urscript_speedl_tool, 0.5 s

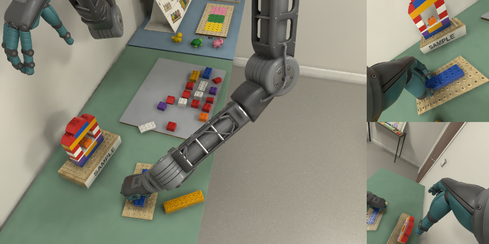R -289 325 466, 0 100 0, -47 0 -88, 96, tips 15 -12 123, 21 106 124, 4 106 125, -13 107 122. L -140 767 345, 1 100 1, 99 -1 -10, 25, tips 15 -26 124, 24 -65 126, 8 -66 125, -10 -44 55. Base. Camera 800, 0 77 64, 100 0 0

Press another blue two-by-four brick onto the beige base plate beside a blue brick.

speedl(in_tool([0.000, 0.000, 0.000, 0.00, 0.00, 0.00]), a=5) # right
rq_move(0) # right
set_thumb([0.000, 0.000, 0.000]) # right
set_index([0.000, 0.000, 0.000]) # right
set_middle([0.000, 0.000, 0.000]) # right
set_ring([0.000, 0.000, 0.000]) # right
speedl(in_tool([0.004, 0.006, 0.021, 0.00, 0.00, -0.02]), a=5) # left
rq_move(227) # left
set_thumb([0.000, 0.000, 0.000]) # left
set_index([0.000, 0.000, 0.000]) # left
set_middle([0.000, 0.000, 0.000]) # left
set_ring([0.000, 0.000, 0.000]) # left
set_base([0.000, 0.000, 0.000])
